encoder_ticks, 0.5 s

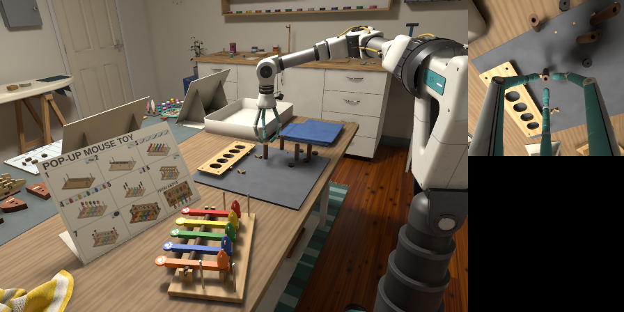R joints 111 78 -123 86 -86 75 76, 481 -512 101, 0 0 -100, -34 94 0, 33, tips 0 -23 199, 19 11 200, -20 12 200. Torso joints 337. Base. Camera 313 690 612, 23 -87 -44, -97 -23 -4
3314,2940,649,3024,1073,2906,2910,33,0,-23,199,19,11,200,-20,12,200,337,0,0,2048

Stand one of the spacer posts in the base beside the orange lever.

3262,2922,641,3004,1080,2848,2906,27,0,-20,199,16,9,200,-17,9,200,337,0,0,2048
